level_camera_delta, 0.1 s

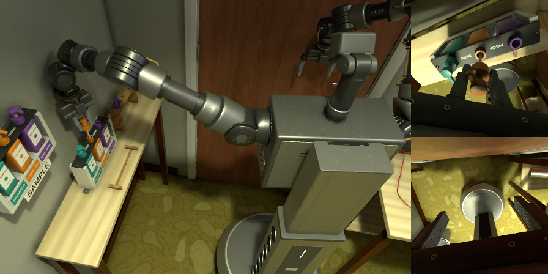R 472 817 1035, 0 100 0, 100 0 -2, 110. L -409 866 768, 11 99 -10, 70 -1 72, 31. Base. Camera 1107, 2 77 64, 100 -3 0

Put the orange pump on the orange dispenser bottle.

R500500500 L500523501500500500470 B500500500
